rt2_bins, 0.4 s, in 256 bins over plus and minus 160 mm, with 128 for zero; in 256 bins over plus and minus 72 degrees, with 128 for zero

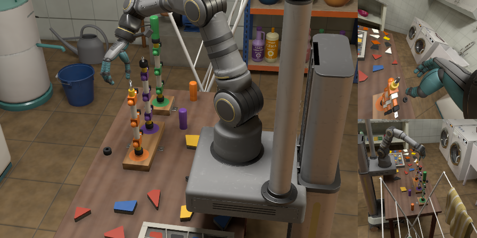R 430 -139 313, -17 19 -97, 75 67 0, 41, tips 13 12 105, 20 67 105, 5 66 106. Base. Camera -20 1079 1069, 18 -79 -58, -98 -19 -4

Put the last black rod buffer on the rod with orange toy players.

0 143 133 147 124 125 99 121 128 128 128 128 128 128 128 128 128 128 128 128
